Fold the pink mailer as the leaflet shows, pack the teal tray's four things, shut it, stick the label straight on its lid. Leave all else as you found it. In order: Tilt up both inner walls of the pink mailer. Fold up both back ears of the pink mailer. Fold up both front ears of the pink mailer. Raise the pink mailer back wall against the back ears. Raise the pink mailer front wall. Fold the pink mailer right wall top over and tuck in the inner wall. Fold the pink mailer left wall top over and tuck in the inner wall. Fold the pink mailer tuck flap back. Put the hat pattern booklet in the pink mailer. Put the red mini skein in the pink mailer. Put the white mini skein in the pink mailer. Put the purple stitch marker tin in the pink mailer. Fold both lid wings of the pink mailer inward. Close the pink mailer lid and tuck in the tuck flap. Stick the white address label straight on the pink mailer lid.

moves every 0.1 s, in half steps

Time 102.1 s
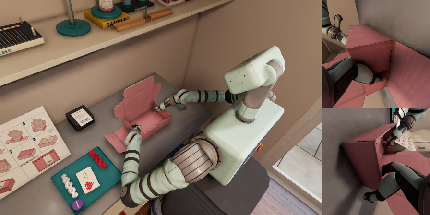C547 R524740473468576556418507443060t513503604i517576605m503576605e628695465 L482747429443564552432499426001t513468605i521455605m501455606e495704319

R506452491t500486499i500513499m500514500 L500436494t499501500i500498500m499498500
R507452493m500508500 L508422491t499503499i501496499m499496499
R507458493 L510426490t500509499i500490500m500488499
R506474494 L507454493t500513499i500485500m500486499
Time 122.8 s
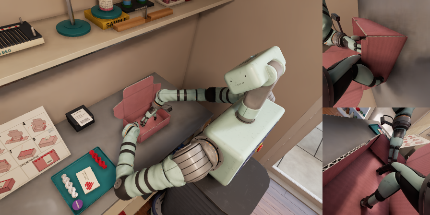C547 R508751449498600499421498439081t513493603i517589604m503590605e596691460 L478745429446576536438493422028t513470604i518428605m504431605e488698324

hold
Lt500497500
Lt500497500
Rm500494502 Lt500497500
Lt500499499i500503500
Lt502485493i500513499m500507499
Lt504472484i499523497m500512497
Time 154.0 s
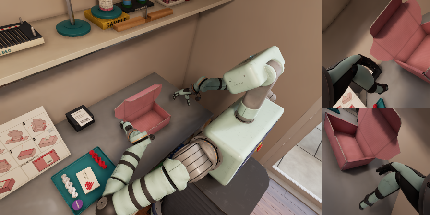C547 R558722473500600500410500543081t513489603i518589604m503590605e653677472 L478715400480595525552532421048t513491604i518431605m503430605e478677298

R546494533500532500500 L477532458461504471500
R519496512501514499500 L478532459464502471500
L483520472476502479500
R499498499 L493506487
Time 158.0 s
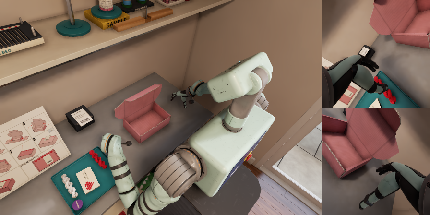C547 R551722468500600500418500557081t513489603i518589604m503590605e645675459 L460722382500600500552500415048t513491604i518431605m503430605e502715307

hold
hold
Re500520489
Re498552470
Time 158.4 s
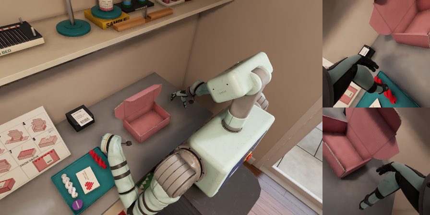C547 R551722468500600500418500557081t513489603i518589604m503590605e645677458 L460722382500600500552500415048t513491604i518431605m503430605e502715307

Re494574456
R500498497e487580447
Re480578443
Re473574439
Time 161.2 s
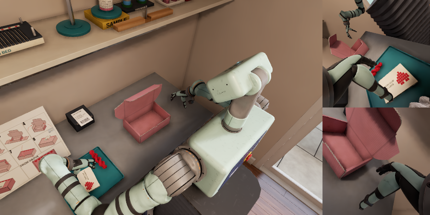C547 R551722467500600500418500557081t513489603i518589604m503590605e640700442 L436731352500600501424501435080t513510603i518415605m503410605e473694297

L503504500499508501500
hold
hold
L501498499
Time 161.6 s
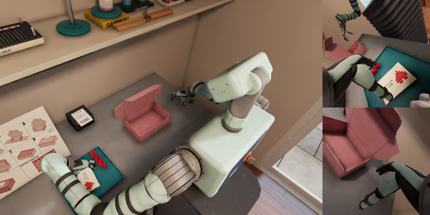C547 R551722467500600500418500557081t513489603i518589604m503590605e640700442 L436733352500600500419500441080t513510603i518415605m503410605e473694298

hold
L500526503
L495574509
L495588509
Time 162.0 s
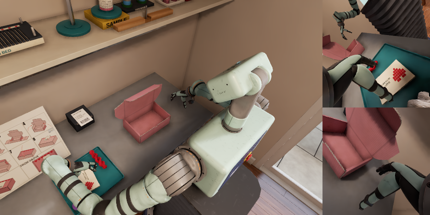C547 R551722467500600500418500557081t513489603i518589604m503590605e640700442 L436738353500600500419500441080t513510603i518415605m503410605e474697302

L499566504e517524540
L501536501
hold
hold
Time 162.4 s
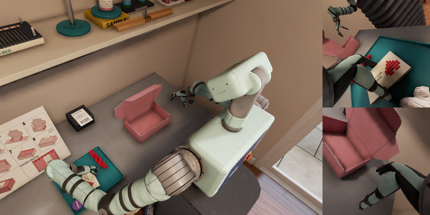C547 R551722467500600500418500557081t513489603i518589604m503590605e640699442 L435751354500600500419500441080t513510603i518415605m503410605e477700307

hold
hold
Lt500495501i500503500m500506500
Lt500490501i500509500m500511500
Lt500488501i500509500m500512500
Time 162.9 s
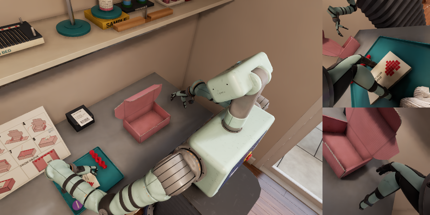C547 R551722467500600500418500557081t513489603i518589604m503590605e640699442 L435751354500600500419500441077t513506604i518418607m503414605e477700307

Lt500487500i500506499m500513500
Lt500497501i500497500m500499501
Lt500494501i500500501m500499500
Lt500490502i499505502m500500501
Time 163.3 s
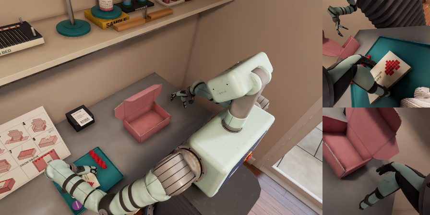C547 R551722467500600500418500557081t513489603i518589604m503590605e640699442 L435751354500600500419500441072t513503604i518418606m503419605e477700307

Li499507501m500502500
Lt500490501i500509501m500504500
hold
L501484499
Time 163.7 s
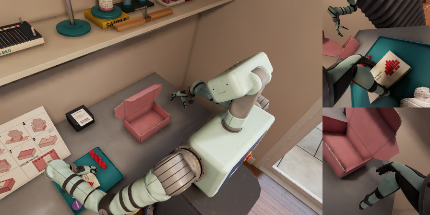C547 R551722467500600500418500557081t513489603i518589604m503590605e640700442 L435751354500600500419500441070t513501605i518419606m503418605e477700307

L501456499t500489501i500507501
L501424499
L501396499
L512394514500490500500
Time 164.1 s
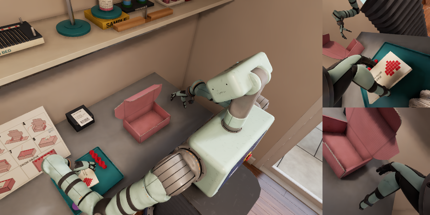C547 R551722467500600500418500557081t513489603i518589604m503590605e640699442 L435736354499600500419499441070t513502605i518419606m503419605e473696301

L531414540500472497500e495490482
L544442561500460497500
L549466571501454499500
L552482573503452500500
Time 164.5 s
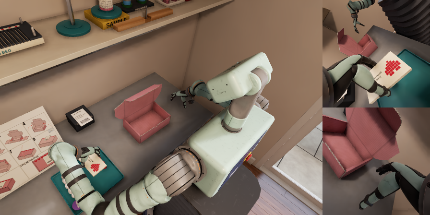C547 R551722467500600500418500557081t513489603i518589604m503590605e640700442 L442723363499600499434499425070t513502605i518419606m503419605e474696299

L553490572503452500500e538542527
L553494572501452499500e541542535
L552496573501452499500e539538537
L552496573501452501500e539534540
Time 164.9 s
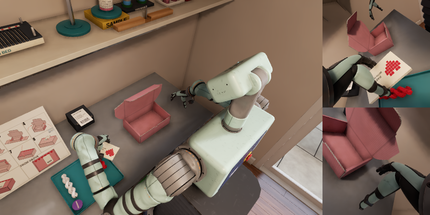C547 R551722467500600500418500557081t513489603i518589604m503590605e640700442 L454722382500600499470499405070t512502605i518419606m503419605e482705305

L553496572501452501500e541532544
L553496572503452500500e541528550
L553496575503452500500e544526558
L555496573501452501500t502489501i499507501e549522565
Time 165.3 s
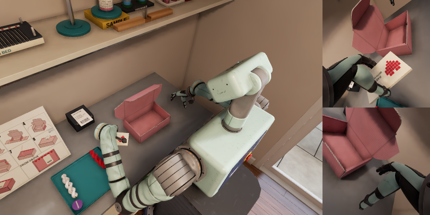C547 R551722467500600500418500557081t513489603i518589604m503590605e640700442 L464722396500600499502499400070t512502605i518419606m503419605e492711316

L556498575500452500500e549518568
L561500579500452500500e526504563
L563500581500452500500e503492561
L569500584501456501500e494482565
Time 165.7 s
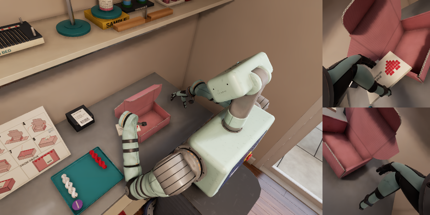C547 R551722468500600500418500557081t513489603i518589604m503590605e640700442 L479722416500600499543499410070t514501605i517419606m503419605e498712331

L573502585501462501500e488474574
L579504585501466499500t499490501e487464584
L580504584501468499500e490456589
L561502563501478501500e497460571
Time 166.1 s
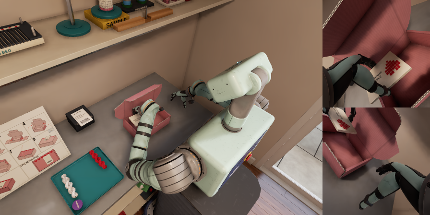C547 R551722468500600500418500557081t513489603i518589604m503590605e640700442 L496724435500600499565500424070t513502605i517419606m503419605e496705349

L526500527500490500500e500480533
L504498501
L498496493501500499500
hold
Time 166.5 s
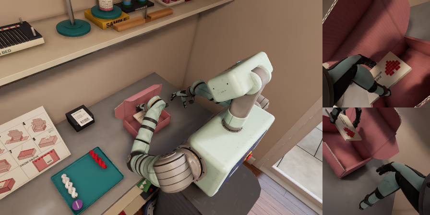C547 R551722468500600500418500557081t513489603i518589604m503590605e640700442 L499724439500600499569500428070t513502605i517419606m503419605e496703353

hold
L496534502
L494570503
L494582500501500499500
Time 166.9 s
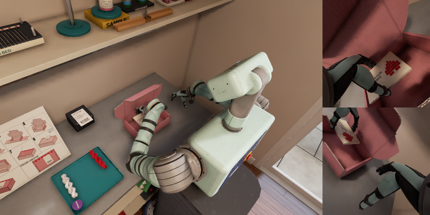C547 R552722468500600500418500557081t513489603i518589604m503590605e640700442 L499732440499600499569500427070t513502605i517419606m503419605e495703352

L496578496e490502488
L498566496
L500552497
L501538496
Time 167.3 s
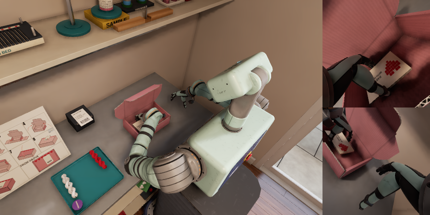C547 R551722468500600500418500557081t513489603i518589604m503590605e640700442 L498747440500600500569500428070t513502605i517419606m503419605e495704350

L501526496
L500512497
hold
hold
hold
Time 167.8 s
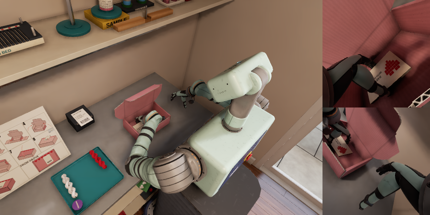C547 R551722468500600500418500557081t513489603i518589604m503590605e640700442 L498751440500600500569500427070t513502605i517419606m503419605e495704350

hold
Lt500495500i500504500m500502500
Lt501500500i500501500m500501500
Lt500501500i500499500m500499500
Lt500501500i500498500m500498500
Lt500501500i500497500m500497500
Lt500502500i500497500m500496500
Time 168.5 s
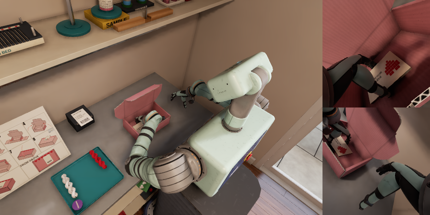C547 R551722468500600500418500557081t513489603i518589604m503590605e640700442 L498751440500600500569500427074t513504604i518417606m503417605e495704350

Lt500506499i500496499m500493500
Li500496499
Lt500504499
hold
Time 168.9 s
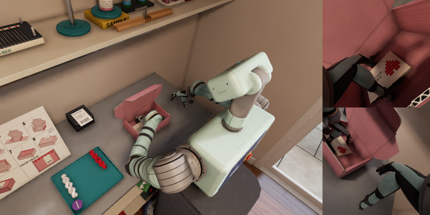C547 R551722468500600500418500557081t513489603i518589604m503590605e640700442 L498751440500600500569500427080t513510603i518412605m503410605e495704350

Li500498499
Lt500501500
hold
hold
hold
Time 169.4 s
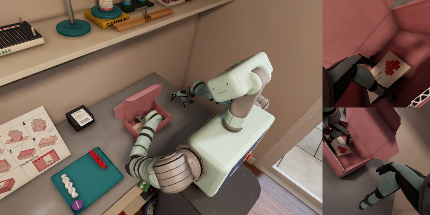C547 R551722468500600500418500557081t513489603i518589604m503590605e640700442 L498751440500600500569500427080t513511603i517414605m503410605e495704350

hold
L500478497
L500446497
L500420497e493492507
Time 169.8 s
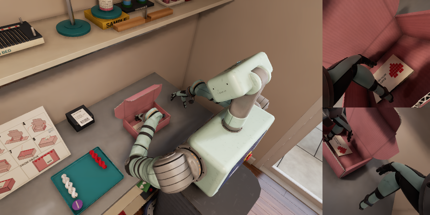C547 R551722468500600500418500557081t513489603i518589604m503590605e640700442 L498744440500600500569500428080t513511603i517415605m503410605e495704350

L501404499e495490514
L500420497
L500460497
hold
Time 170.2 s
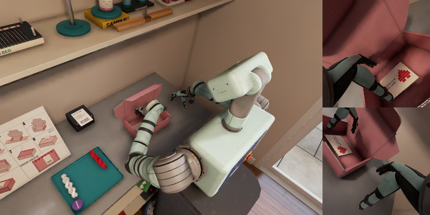C547 R551722468500600500418500557081t513489603i518589604m503590605e640700442 L498731440500600500569500427080t513511603i517415605m503410605e495703352

hold
hold
L487464479500504500500t500494501i500503500m500506500e466486490
L470436456500512500500t500488501i500509500m500512500
L447450431500518500500t500487501i500509499m500513500
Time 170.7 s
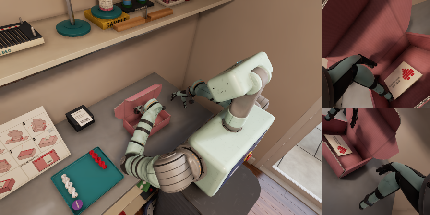C547 R552722468500600500418500557081t513489603i518589604m503590605e640700442 L496726437500600500567500426080t513509604i517417606m503413605e489701349

L428480416500524500500i500506499m500513501
L421496412500534500500t500493499i500505499m500505500
L424498415500542500500t500496498m500505500
L431498424497546500500t500502500
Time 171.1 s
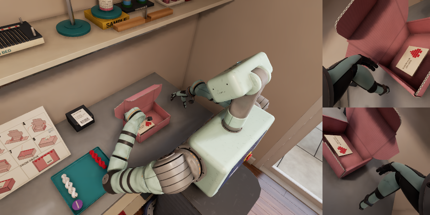C547 R551722467500600500418500557081t513489603i518589604m503590605e640700442 L481722420500600501549501413057t513496605i517426605m503426605e474698326

L440498433497548500500t500496501i500506500m500505500
L447496439500548500500t500498500i500501500m501500500
L450496445500548500500t500492500i500502500m500501500e472460433
L453498448500548500500t500490499i500503500m500501500e478462447
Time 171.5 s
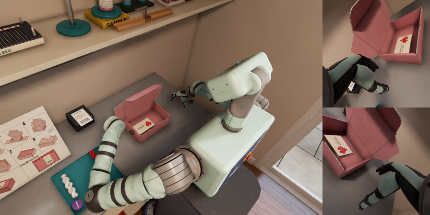C547 R551722468500600500418500557081t513489603i518589604m503590605e640700442 L467722404500600500510500401050t513492605i517430605m504429605e466689309

L455498449500548500500t500502500i500499500m499500500e480462457
L455498449500550500500t500503500m500499500e485466467
L453498451500548500500m500499500e488472478
L456498450499548501500e490476485
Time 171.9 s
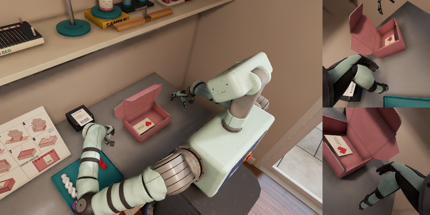C547 R551722467500600500418500557081t513489603i518589604m503590605e640700442 L458722395500600500478500402049t513491605i517430605m503429605e462681300

L456500450499550501500e491482495
L456504450500550500500
L459512453500546500500
L469540463499538499500
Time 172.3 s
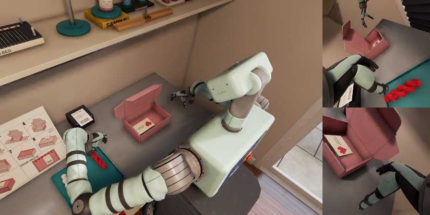C547 R551722467500600500418500557081t513489603i518589604m503590605e640700442 L447724383500600501441501419050t513492605i517430605m503429605e461678299

L478564474497526500500
L491546486499514501500
L500514494
hold
